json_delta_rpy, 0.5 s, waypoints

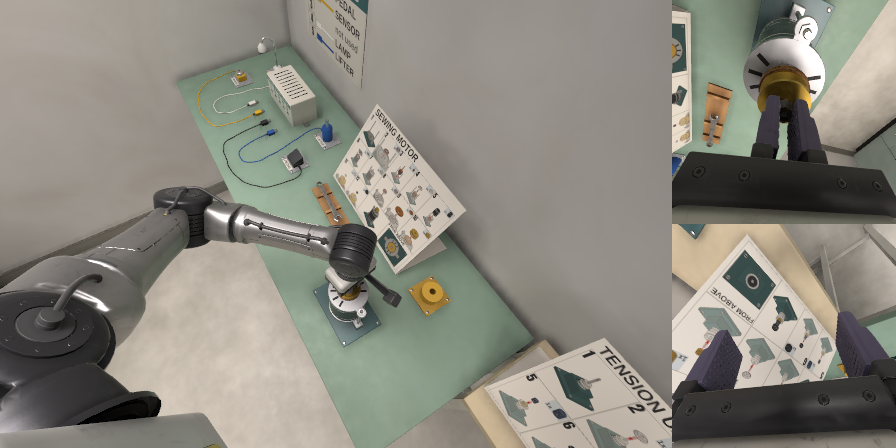R 326 -512 1109, 18 1 -98, -71 69 -13, 94. L 388 186 1054, 0 0 -100, -100 9 0, 12. Base. Head 45 61. Camera 206 46 1732, 34 34 -88, 71 -71 0

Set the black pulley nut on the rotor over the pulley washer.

{"right": {"position": {"x": -0.2, "y": -0.2, "z": -0.2}}, "left": {"position": {"x": -0.1, "y": -0.5, "z": -7.5}, "rotation": {"roll": -0.1, "pitch": 0.0, "yaw": 0.0}, "grip": 0.00}}
